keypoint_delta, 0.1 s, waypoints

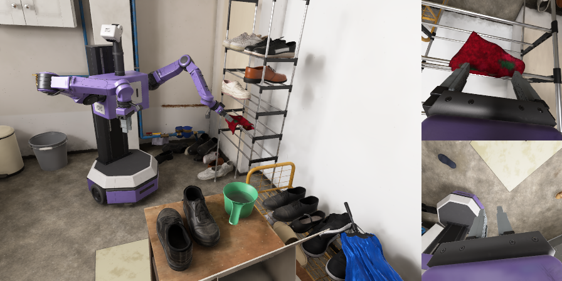R -399 542 1213, 0 100 1, -20 1 -98, 25. L 155 609 1661, 71 64 28, -36 0 93, 94. Base. Camera 1277, 3 43 90, 100 -6 0

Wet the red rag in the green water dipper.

R500500500500500500500500500 L517516507501499500500499500 B500500500
